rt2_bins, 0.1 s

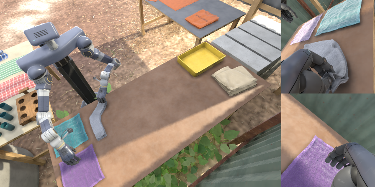R 667 -366 942, 0 5 -100, 99 -16 0, 54, tips 15 12 125, 21 82 126, 4 82 126, -13 82 122, -27 84 109. L 386 28 855, 5 -13 -99, -39 91 -14, 0, tips 16 -50 120, 26 -58 125, 4 -60 125, -13 -54 122, -28 -55 110. Base. Camera 1164 -117 1959, -43 32 -84, 70 70 -9

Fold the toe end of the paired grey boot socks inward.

0 128 128 128 128 128 128 109 128 128 128 128 128 128 128 128 128 128 128 128 128 128 128 129 127 129 128 128 128 255 128 128 128 128 128 128 128 128 128 128 128 128 128 128 128 128 128 128
